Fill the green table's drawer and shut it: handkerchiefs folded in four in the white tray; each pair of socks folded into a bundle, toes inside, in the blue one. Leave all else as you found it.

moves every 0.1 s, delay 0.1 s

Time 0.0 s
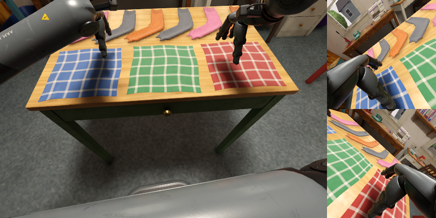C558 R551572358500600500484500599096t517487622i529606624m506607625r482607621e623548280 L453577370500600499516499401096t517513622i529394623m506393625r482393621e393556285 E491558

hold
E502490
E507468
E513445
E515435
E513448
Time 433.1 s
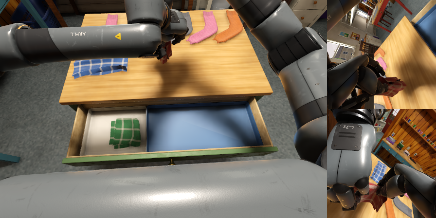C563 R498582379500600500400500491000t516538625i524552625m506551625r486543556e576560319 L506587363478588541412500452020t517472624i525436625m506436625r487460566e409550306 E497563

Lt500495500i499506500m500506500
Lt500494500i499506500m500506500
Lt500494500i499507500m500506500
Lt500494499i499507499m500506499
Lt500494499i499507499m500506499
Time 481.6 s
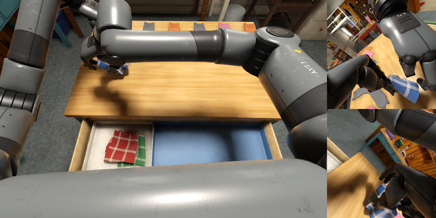C563 R449600348505595531400502510067t517505624i527589625m506589625r487540566e560560322 L453596373500600500400500498000t516465624i524450625m506452625r486457556e411580296 E497563

R493498500508509497500t500484499i501516499m500516500
R492498501508509497500m500510500
R492498501509509497500
R492499502509510496500
R491500502509510496500
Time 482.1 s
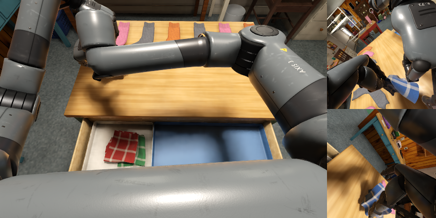C563 R446599349515589543403504525096t517489623i529605624m506605625r487540566e553560322 L453596373500600500400500498000t516465624i524450625m506452625r486457556e411580296 E497563

R491501502510510497500
R491502502510510497500
R492502503509510496500
R492502504509510496500
R492502504509510497500
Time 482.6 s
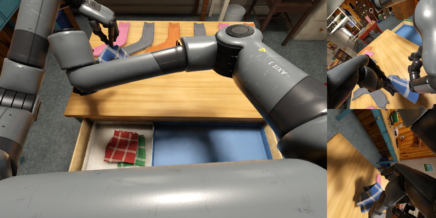C563 R441599352531578554411504546096t517489623i529605624m506605625r487540566e538559320 L453596373500600500400500498000t516465624i524450625m506452625r486457556e411580296 E497563

R492503504508509497500
R493504505507508497500
R494503505507507497500
R495504504506506498500
R496502503505505499500e486497495
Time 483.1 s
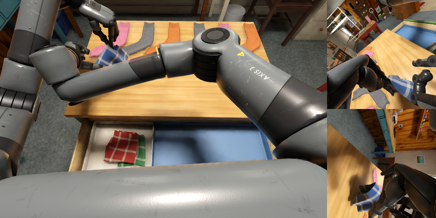C563 R438600354543569558419501559096t517489623i529605624m506605625r487540566e527558316 L453596373500600500400500498000t516465624i524450625m506452625r486457556e411580296 E497563

R498501502503503499500
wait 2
L501499500
Rt500502501i500498501m500498500
R501501501t500507501i499492501m500492500
R502503502t500512501i499488501m500488500
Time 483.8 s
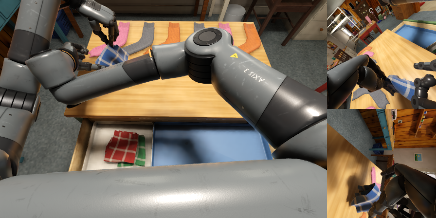C563 R437601355545567559421500561096t517490623i529603624m506604625r487540566e525558316 L453596373500600500400500498000t516465624i524450625m506452625r486457556e411580296 E497563

R503504503t500512501i499488500m500488500
R504504504t500508500i499490499m500488500
R504504505i499490500m500489500
R504505505t500503498i500496500m500495500
R504505505t500504500m500499500
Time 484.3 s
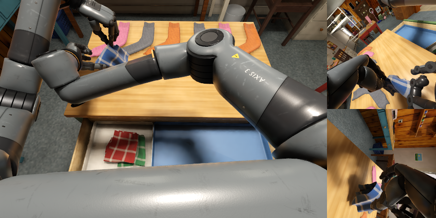C563 R439603357545567559421500561065t517503624i527585625m506585625r487540566e527559316 L453596373500600500400500498000t516465624i524450625m506452625r486457556e411580296 E497563

R504504505t500505500i500496499m500497499
R503504505t500501500i500498500m500498500
R503504505t500504500
R503503504t500506500i500497500m500497500
R503503503t501515499i499493500m500493499r500500497
